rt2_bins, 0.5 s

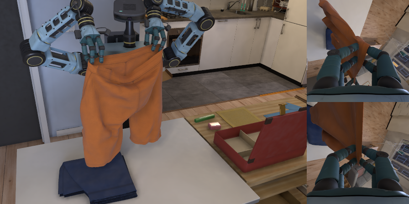R 423 -243 1324, 63 8 -77, 74 24 63, 0, tips 19 -9 130, 19 6 129, -19 7 130, -19 -8 130. L 345 26 1324, 55 -13 -82, 81 31 49, 0, tips 19 8 128, 19 -3 127, -19 -5 129, -19 6 128. Base. Camera 1398 -405 1677, -82 34 -47, 36 93 4

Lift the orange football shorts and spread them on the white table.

0 128 97 129 122 129 143 255 128 128 128 128 128 128 128 128 128 128 128 128 110 91 130 109 137 138 255 128 128 128 128 128 128 128 128 128 128 128 128 128 128 128
